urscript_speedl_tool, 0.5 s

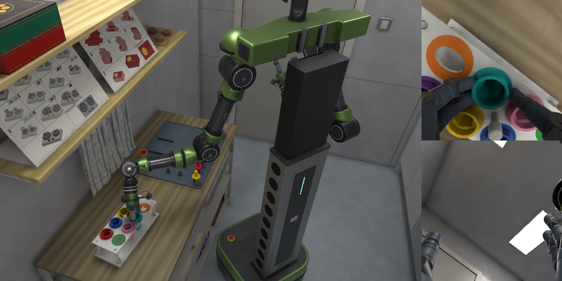R 377 770 1622, -9 -98 17, 49 -19 -85, 126, tips 0 -75 146, 12 74 147, -12 74 147. L -324 1235 983, 1 100 0, 12 0 -99, 40, tips 0 28 145, 12 -29 146, -12 -28 146. Base. Camera 2122, 1 63 78, 100 -1 0

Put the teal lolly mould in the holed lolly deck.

speedl(in_tool([0.000, 0.000, 0.000, 0.00, 0.00, 0.00]), a=5) # right
rq_move(0) # right
set_thumb([0.000, 0.000, 0.000]) # right
set_index([0.000, 0.000, 0.000]) # right
set_middle([0.000, 0.000, 0.000]) # right
speedl(in_tool([0.000, 0.000, 0.000, 0.00, 0.00, 0.00]), a=5) # left
rq_move(154) # left
set_thumb([0.000, 0.018, 0.001]) # left
set_index([0.000, -0.014, 0.002]) # left
set_middle([0.000, -0.017, 0.001]) # left
set_base([0.000, 0.000, 0.000])
